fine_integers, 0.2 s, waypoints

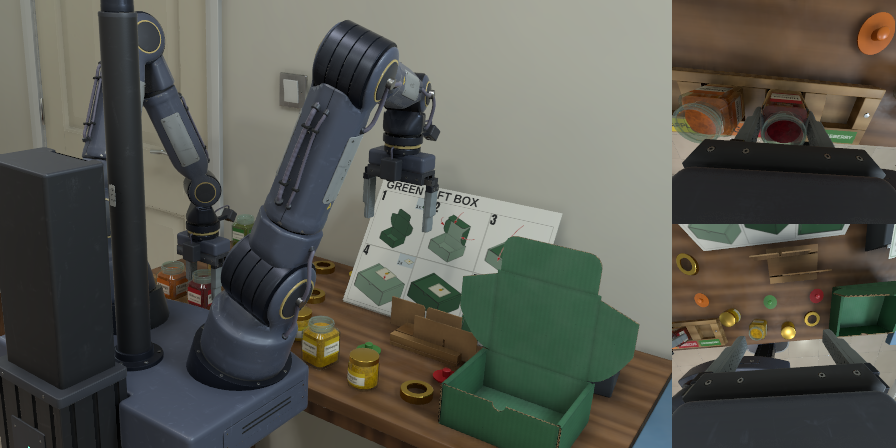R 383 -228 292, 0 0 -100, 0 -100 0, 110. L 305 183 61, 0 0 -100, 1 -100 0, 58. Base. Camera -708 -857 686, 78 54 -31, 58 -81 4
38309,-22784,29210,-31415,20,17,11000,30509,18262,6135,31385,113,7,5775,0,0,0

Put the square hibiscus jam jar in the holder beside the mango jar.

38292,-22782,29214,-31414,20,3,11000,30551,18249,5709,31386,116,10,4575,0,3,-1
